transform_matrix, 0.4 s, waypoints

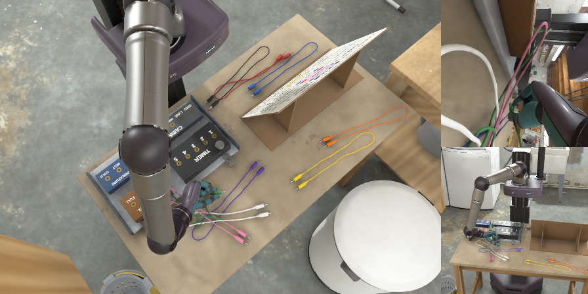R 379 -107 14, 31 75 -58, -91 42 5, 0, tips 13 37 125, 16 58 127, 7 44 64, -10 42 57, -22 41 52. Base. Camera 677 -249 1149, -33 21 -92, 63 77 -5
matrix: -0.285 -0.906 0.313 0.379 -0.508 0.420 0.752 -0.107 -0.813 0.055 -0.580 0.014; gripper: 0.000; thumb: 0.013 0.037 0.125; index: 0.016 0.058 0.127; middle: 0.007 0.044 0.064; ring: -0.010 0.042 0.057; little: -0.022 0.041 0.052
base: 0.000 0.000 0.000

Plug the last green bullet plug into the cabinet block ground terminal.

matrix: -0.222 -0.961 0.164 0.379 -0.705 0.274 0.655 -0.106 -0.674 0.030 -0.738 0.081; thumb: 0.015 0.046 0.123; index: 0.018 0.048 0.124; middle: 0.007 0.044 0.065; ring: -0.010 0.043 0.057; little: -0.021 0.041 0.052
